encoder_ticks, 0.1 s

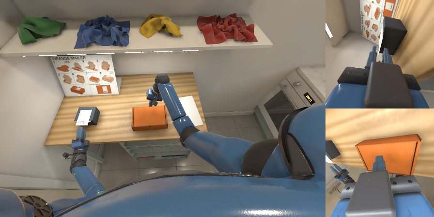R joints -12 25 82 19 -100 24, 579 -36 140, 4 34 -94, -12 -93 -34, 0. L joints 42 -3 69 -64 47 -35, 517 417 77, 100 3 0, 0 0 -100, 21. Torso joints 823. Base. Camera 98 -14 854, 51 -11 -85, -21 -98 0
1912,2329,2984,2266,914,2320,0,2531,2010,2831,1317,2578,1649,21,823,0,0,2048

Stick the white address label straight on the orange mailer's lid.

1913,2329,2985,2267,914,2320,0,2511,2031,2803,1338,2564,1629,21,823,0,0,2048
